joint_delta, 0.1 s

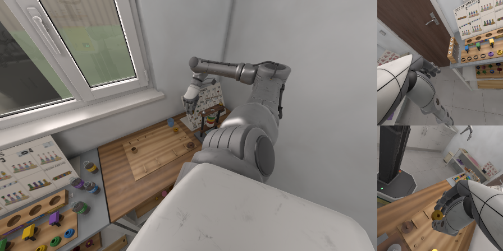R joints -43 86 38 97 128 -86 -91, 310 -634 312, 2 0 -100, 16 99 0, 20, tips 15 31 134, 25 68 136, 7 66 135, -11 47 60. L joints -3 56 28 134 61 -96 22, 451 510 373, 0 0 -100, -100 0 0, 104, tips 9 10 133, 25 -112 135, 6 -113 135, -11 -113 131. Torso joints 812. Base. Head -66 44. Camera 86 -76 775, 29 -66 -70, -91 -40 0

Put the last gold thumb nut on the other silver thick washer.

R510512498409500402391485t501511497i499493498m500495498r500500500 L499499499500498501499500 T501 B500500500
